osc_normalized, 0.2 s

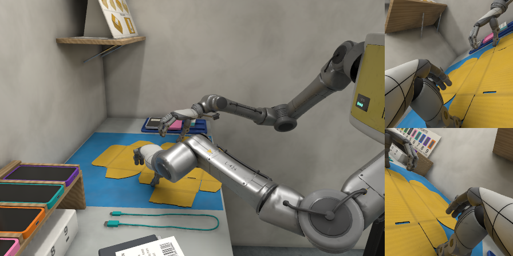R 710 -333 887, 44 24 -86, 76 41 50, 66, tips 12 10 134, 25 92 135, 6 93 135, -11 93 131. L 756 -36 887, 27 -42 -87, -46 73 -50, 67, tips 12 -9 134, 25 -92 136, 6 -92 135, -11 -93 131. Base. Camera 633 731 1316, -1 -94 -34, -100 0 3

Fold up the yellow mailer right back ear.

[-0.118, 0.040, 0.003, -0.005, 0.003, 0.071, -0.31, 0.000, 0.000, 0.000, 0.000, 0.000, 0.000, 0.000, 0.000, 0.000, 0.000, 0.000, 0.000, -0.205, 0.045, -0.001, 0.009, -0.005, -0.066, -0.32, 0.000, 0.000, 0.000, 0.000, 0.000, 0.000, 0.000, 0.000, 0.000, 0.000, 0.000, 0.000, 0.000, 0.000, 0.000]
